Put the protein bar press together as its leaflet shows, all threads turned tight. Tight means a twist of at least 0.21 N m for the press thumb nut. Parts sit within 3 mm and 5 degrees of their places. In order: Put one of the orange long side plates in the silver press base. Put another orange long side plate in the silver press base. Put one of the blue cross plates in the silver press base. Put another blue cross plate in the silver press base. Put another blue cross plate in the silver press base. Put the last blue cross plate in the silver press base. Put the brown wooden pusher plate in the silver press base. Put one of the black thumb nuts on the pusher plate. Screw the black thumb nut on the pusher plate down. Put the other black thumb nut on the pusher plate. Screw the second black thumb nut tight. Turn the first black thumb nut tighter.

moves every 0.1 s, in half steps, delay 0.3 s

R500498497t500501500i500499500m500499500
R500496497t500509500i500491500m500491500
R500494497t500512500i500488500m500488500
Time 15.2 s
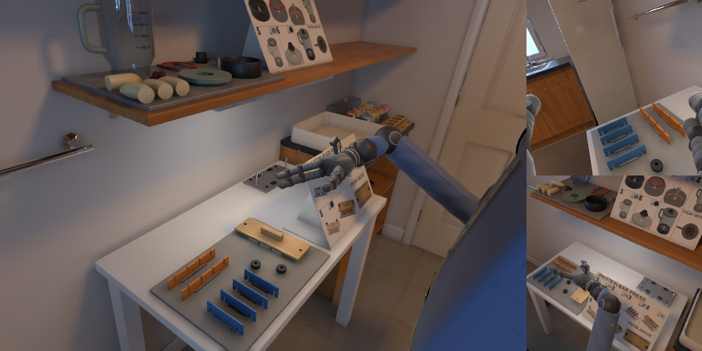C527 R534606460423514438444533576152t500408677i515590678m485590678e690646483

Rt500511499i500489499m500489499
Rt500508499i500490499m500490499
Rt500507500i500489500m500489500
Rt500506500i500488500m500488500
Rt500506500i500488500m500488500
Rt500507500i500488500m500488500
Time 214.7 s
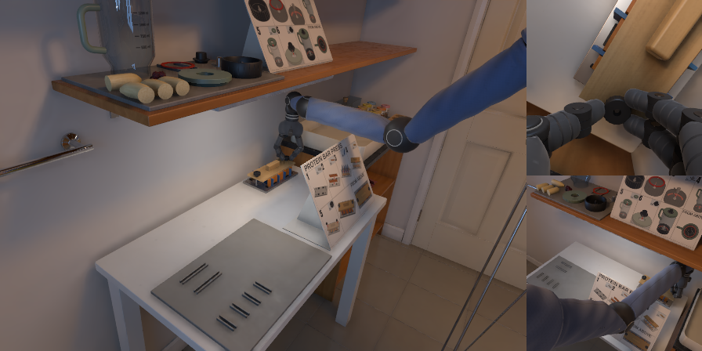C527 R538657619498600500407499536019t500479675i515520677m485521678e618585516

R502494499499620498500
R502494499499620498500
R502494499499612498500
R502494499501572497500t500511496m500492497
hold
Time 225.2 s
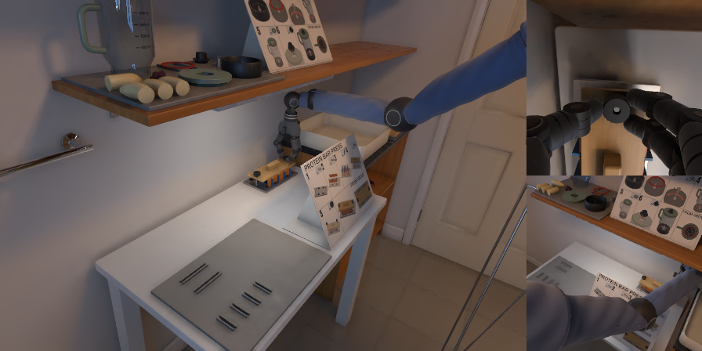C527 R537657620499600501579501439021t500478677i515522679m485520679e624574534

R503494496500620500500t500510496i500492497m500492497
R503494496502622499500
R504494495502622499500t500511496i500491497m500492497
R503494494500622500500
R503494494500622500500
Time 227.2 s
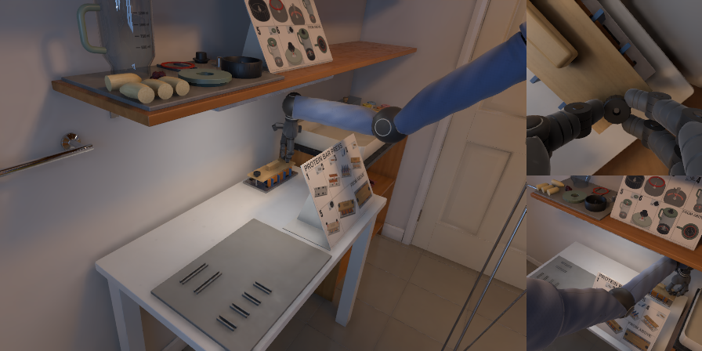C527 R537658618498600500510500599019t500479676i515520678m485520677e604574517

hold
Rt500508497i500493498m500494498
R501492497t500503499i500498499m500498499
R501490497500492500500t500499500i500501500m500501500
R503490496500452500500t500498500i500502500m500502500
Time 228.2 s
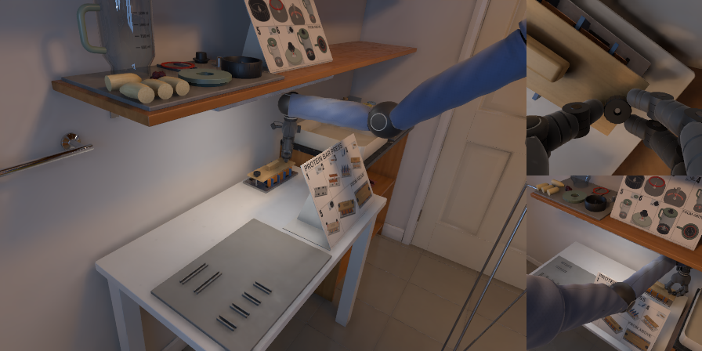C527 R537657618500600501489499599025t500476676i515523678m485523677e609578518

R504496503501380502500
R503496501501378502500t500499501
R503496501501378502500m500500501
R503496501500380500500
R501496502498380501500
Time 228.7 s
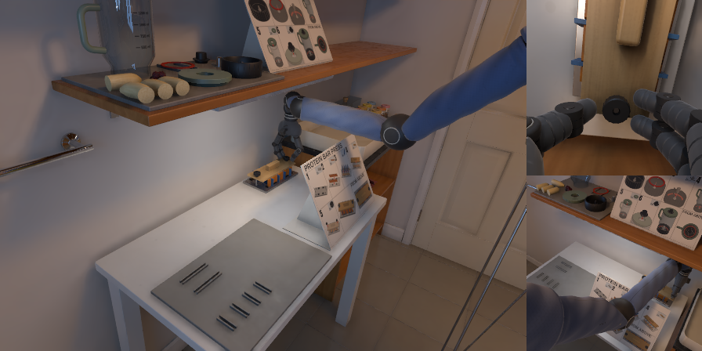C527 R538657619500600501406500535038t500470676i515530678m485530677e620585517

R500496500499380503500
R500496500499380503500
R500494500501380502500
R497494499501378502500e497474531
R497494499500378500500
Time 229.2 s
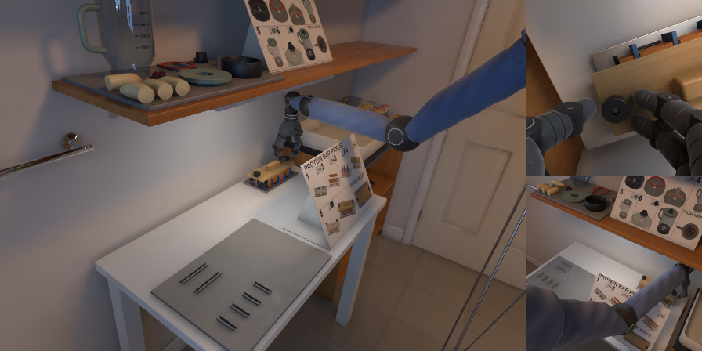C527 R538657619500600501426501433038t500469677i515530678m485530678e623585520

R499494498500380500500
R499494498500382500500e498460549
R500496496498382501500
R501494497498388501500
R503494496498428501500
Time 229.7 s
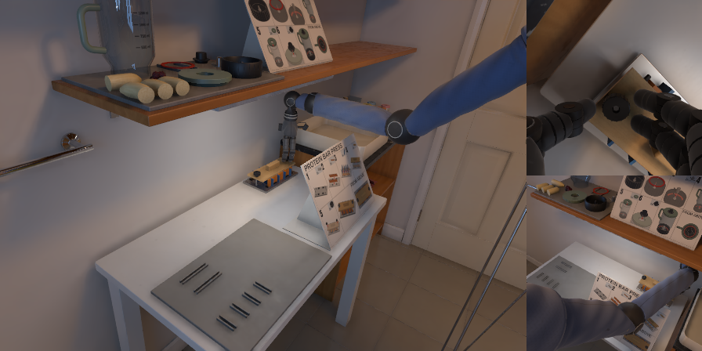C527 R537657619500600502527502404038t500469677i515530678m485530678e624580527

R503496496498472501500
hold
hold
Rt500505500i500496500m500495500
R501496497t500513500i500488500m500487500
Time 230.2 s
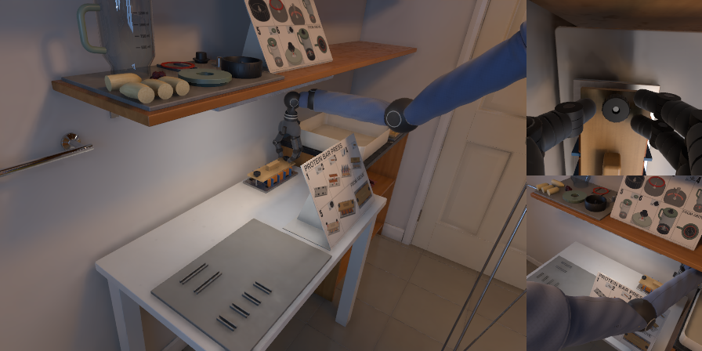C527 R537657619499600501580501440038t500469677i515530678m485530678e624574534

Ri500488500
R501496497500508500500t500503499i500498499m500497499
R503496496500548500500t500505497i500496498m500496498e495510487
R503496496498594501500t500510496i500492497m500492497
R503496496498618501500t500512495i500490497m500489496
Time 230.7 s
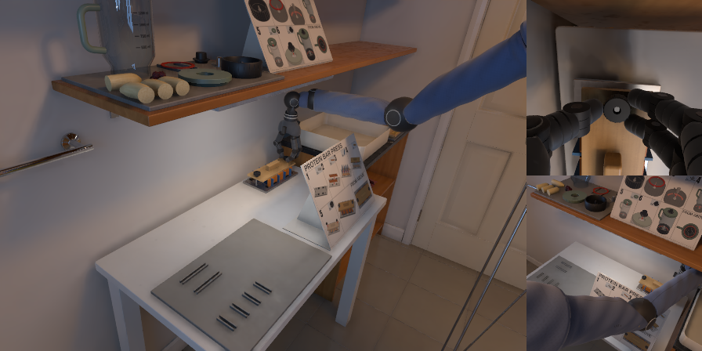C527 R537657620499600501579501439021t500478678i515522679m485521679e624574534

R503496496500622500500i500492498
R503496496502620499500t500512496
R503494496502622499500
R502494495500622500500i500492497
R503496494500622500500
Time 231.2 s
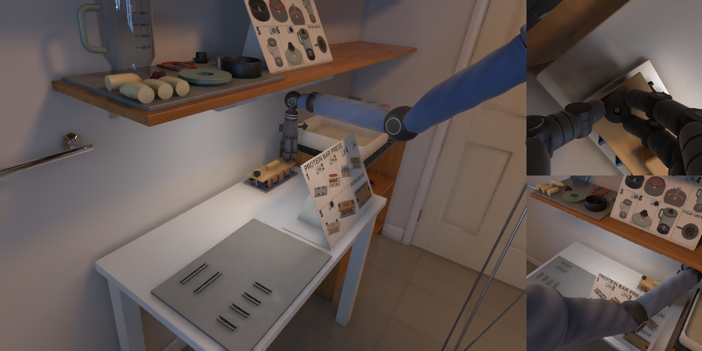C527 R538657620499600500503500400019t500479676i515521677m485520678e623582524

R502496495500622500500
R502496495502622499500
R501496493502622499500
R501496493500622500500e473486497
R499496494500622500500
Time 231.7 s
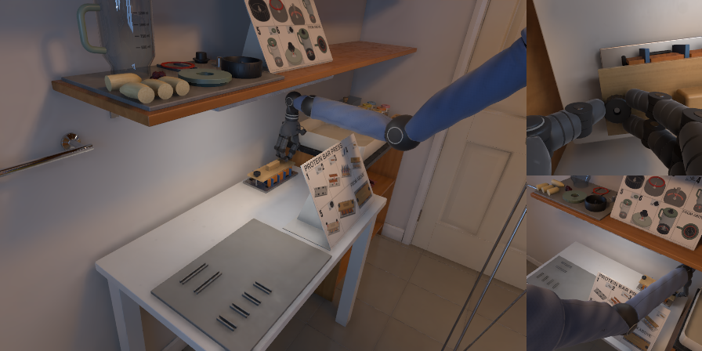C527 R538657620499600500413499451019t500479676i515521677m485520678e622586518

R499494494500622500500
R499496494499622498500
R498496497499622498500
R498494497499622498500
R498494497500622500500
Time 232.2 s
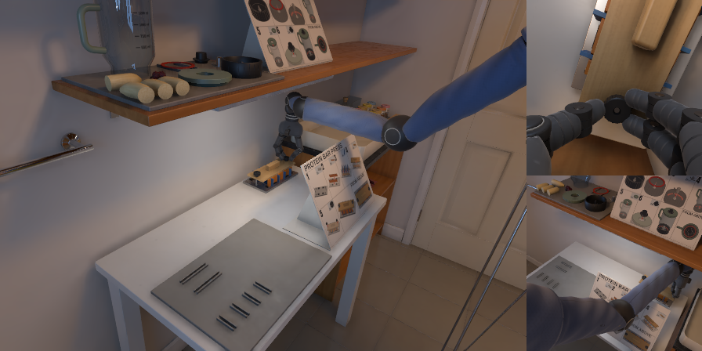C527 R538657619498600500417499555019t500479676i515521677m485520678e616583516

R498496497500622500500
R498494497499614498500
R499494498500574496500
R501496497501528497500
hold
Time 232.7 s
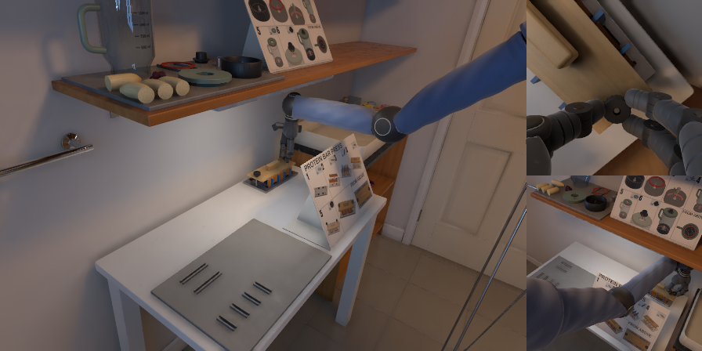C527 R537658618498600500510500599019t500479676i515520677m485520678e604574517

hold
R501494497t500509497i500494498m500493498
R501492497502492499500t500503499i500498499m500498499
R503492498502452499500t500499500i500501500m500501500
R503492498502408499500t500498500i500502500m500502500
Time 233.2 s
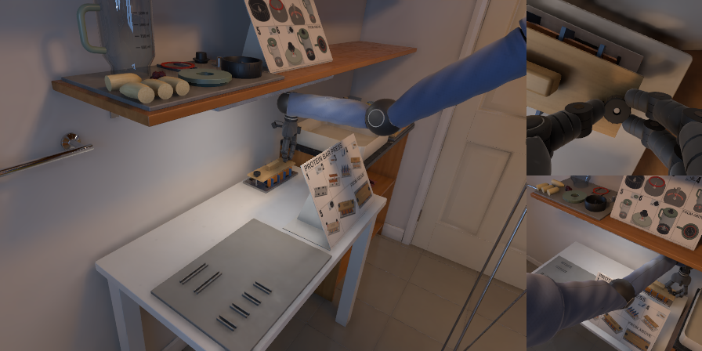C527 R537658618499600500532500595019t500479676i515520677m485520678e602572518

R504492500502384499500t500497500i500503500m500503500
R506494499500378500500t500496500i500504500m500504500
R506494499500378500500t500492500i500506500m500508500
R504494500501378502500m500506500
R503496501501378502500t500496500i500504500
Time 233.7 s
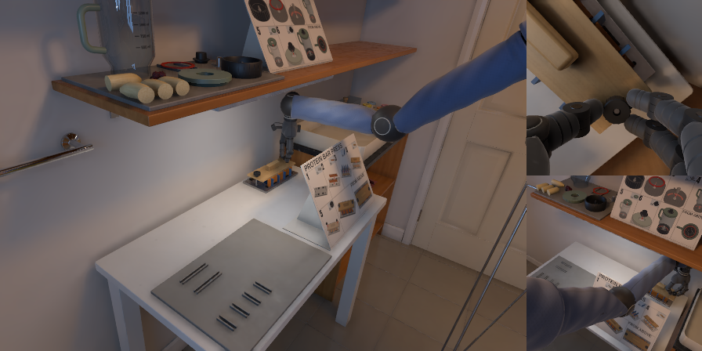C527 R537657618500600501467499595025t500476677i515523677m485523678e612580518

R503496498501378502500
R502496499501378502500
R503496501501378502500
R501496502498378501500
R500496500500378500500
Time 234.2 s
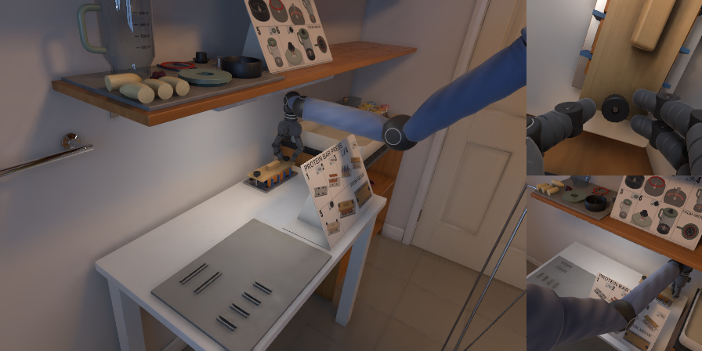C527 R538657619500600501401500514038t500469677i515529678m485530678e621586517

R500494500501378502500e500486521
R499494498501378502500
R499494498500380500500
R499496498500380500500
R499496498500380500500e497466543
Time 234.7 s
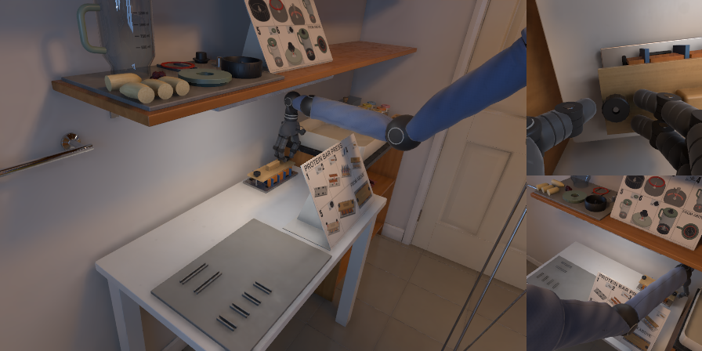C527 R538657620500600501443501418038t500469677i515529678m485530678e623585521

R501494497500380500500
R500494496500380500500
R501494497498388501500e495448558
R503496496497428499500
hold
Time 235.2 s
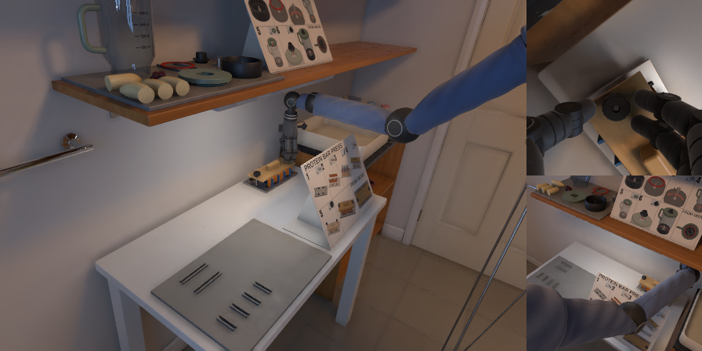C527 R537657620500600502547502412038t500469677i515529678m485530678e624578530

R502492495498496501500
hold
R501494497
R501496497
Rt500504500i500497501m500496500
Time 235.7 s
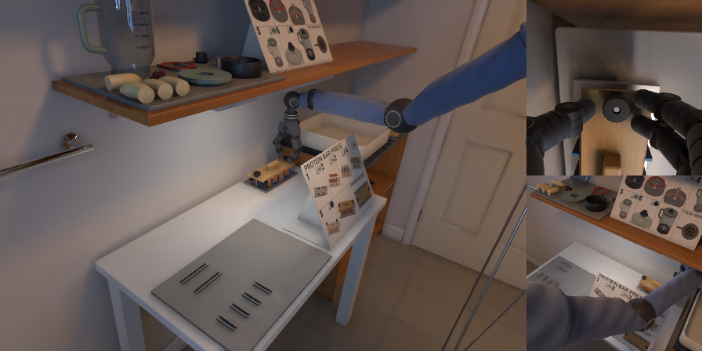C527 R537657619499600501579501439038t500469677i515529678m485530678e624575533

R501500497t500512500i500489501m500488500
R501500497t500512500i500489500
Rt500502499i500498499m500499499
R503496496500508500500t500504498i500496498m500497498
R502496499500548500500t500509496i500493497m500493497
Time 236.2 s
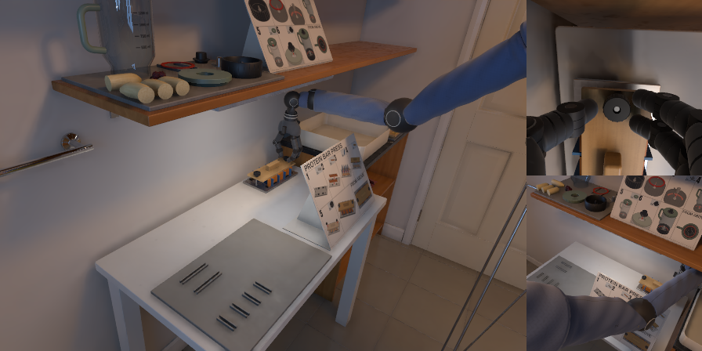C527 R537658620500600500579501439025t500476677i515524679m485523678e624574534

R502496499500592500500t500512495i500490497m500490497
R503494496500616500500t500510496e495530462
R503494496501620502500
R503494496501622502500
R503494496500622500500t500510497m500492498
